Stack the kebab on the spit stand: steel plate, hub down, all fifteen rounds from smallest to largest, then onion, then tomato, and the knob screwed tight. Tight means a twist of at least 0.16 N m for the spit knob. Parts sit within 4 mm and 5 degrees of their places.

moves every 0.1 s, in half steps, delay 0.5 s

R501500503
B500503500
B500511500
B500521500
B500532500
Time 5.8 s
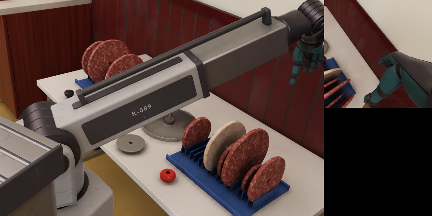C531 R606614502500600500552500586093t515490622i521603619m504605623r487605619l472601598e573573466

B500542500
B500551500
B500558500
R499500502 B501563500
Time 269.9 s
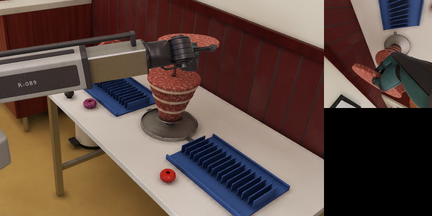C531 R534622554520482596509598517009t514534623i522558622m503558622r487558619l473564607e494607495

hold
hold
R499498502504500502500
hold
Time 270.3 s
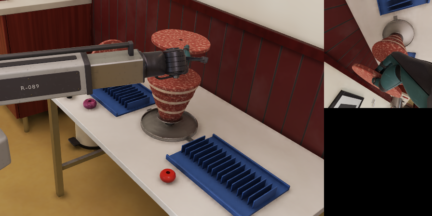C531 R530629564520473594501596528009t514534623i522558622m503558622r487558619l473564607e492616501

R497500501
R495508497504500497500
R490516497503500495500
R488522496502502492500t505536479m502487494
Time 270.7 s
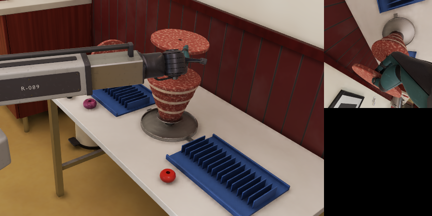C531 R529629565520472594500596529009t514534623i522558622m503558622r487558619l473564607e492617502

R490522497
R494520499
R497518501503500499500
R499518502
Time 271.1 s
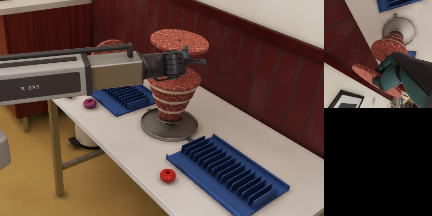C531 R529630565521471594500596529009t514534623i522558622m503558622r487558619l473564607e491618502

R502518501
R502518501
R499520502
R499528502501500503500
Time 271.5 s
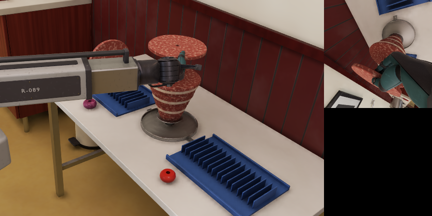C531 R527635564520471593504596529009t515534623i522558622m505558622r487558619l473564607e488623501

R499532502499500502500
R502528501489500504500
R500522500482500504500
R500518500482500504500
